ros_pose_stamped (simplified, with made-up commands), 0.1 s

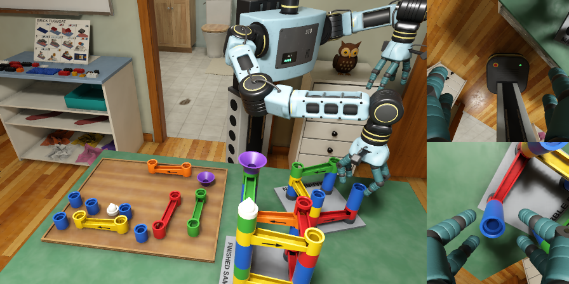R 584 -207 149, 1 0 -100, -98 -17 -1, 48, tips 18 -32 131, 19 32 131, -19 32 131, -19 -32 131. L 423 103 305, 0 0 -100, 0 -100 0, 112, tips 19 66 131, 19 -66 131, -19 -66 131, -19 66 131. Base. Camera 867 -846 661, -70 45 -55, 54 84 1
right_pose: {position: {x: 0.5845, y: -0.2071, z: 0.1494}, orientation: {x: -0.766, y: 0.643, z: -0.003, w: 0.001}}
right_gripper: {position: 0.0476}
right_thumb: {thumb_x: 0.0183, thumb_y: -0.0323, thumb_z: 0.1310}
right_index: {index_x: 0.0186, index_y: 0.0315, index_z: 0.1312}
right_middle: {middle_x: -0.0186, middle_y: 0.0318, middle_z: 0.1312}
right_ring: {ring_x: -0.0186, ring_y: -0.0316, ring_z: 0.1314}
left_pose: {position: {x: 0.4234, y: 0.1029, z: 0.3048}, orientation: {x: 1.000, y: 0.000, z: -0.001, w: 0.000}}
left_gripper: {position: 0.1117}
left_thumb: {thumb_x: 0.0186, thumb_y: 0.0661, thumb_z: 0.1310}
left_index: {index_x: 0.0186, index_y: -0.0661, index_z: 0.1311}
left_middle: {middle_x: -0.0186, middle_y: -0.0661, middle_z: 0.1310}
left_ring: {ring_x: -0.0186, ring_y: 0.0661, ring_z: 0.1310}
base: {forward: 0.0000, left: 0.0000, turn_left: 0.000}

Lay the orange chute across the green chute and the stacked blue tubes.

right_pose: {position: {x: 0.5398, y: -0.2404, z: 0.1643}, orientation: {x: -0.787, y: 0.616, z: -0.003, w: 0.001}}
right_gripper: {position: 0.0616}
right_thumb: {thumb_x: 0.0184, thumb_y: -0.0424, thumb_z: 0.1310}
right_index: {index_x: 0.0186, index_y: 0.0424, index_z: 0.1312}
right_middle: {middle_x: -0.0186, middle_y: 0.0422, middle_z: 0.1312}
right_ring: {ring_x: -0.0186, ring_y: -0.0420, ring_z: 0.1314}
left_pose: {position: {x: 0.4233, y: 0.1029, z: 0.3047}, orientation: {x: 1.000, y: 0.000, z: -0.001, w: 0.000}}
